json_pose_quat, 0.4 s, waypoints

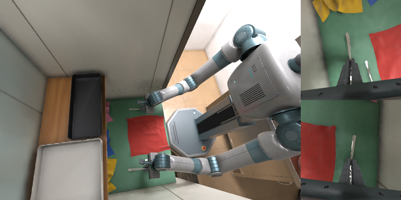R 585 -113 816, 23 -12 -96, -7 -99 11, 6. L 613 294 832, 25 11 -96, -8 -99 -13, 5. Base. Camera 696 257 1850, -16 -38 -91, -98 13 12
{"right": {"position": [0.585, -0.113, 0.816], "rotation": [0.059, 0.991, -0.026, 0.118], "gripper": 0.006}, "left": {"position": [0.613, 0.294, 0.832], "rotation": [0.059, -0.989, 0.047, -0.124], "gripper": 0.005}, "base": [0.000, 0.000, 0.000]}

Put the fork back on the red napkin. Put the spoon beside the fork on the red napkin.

{"right": {"gripper": 0.000}, "left": {"position": [0.606, 0.142, 0.860], "rotation": [0.038, -0.966, 0.223, -0.126], "gripper": 0.000}}
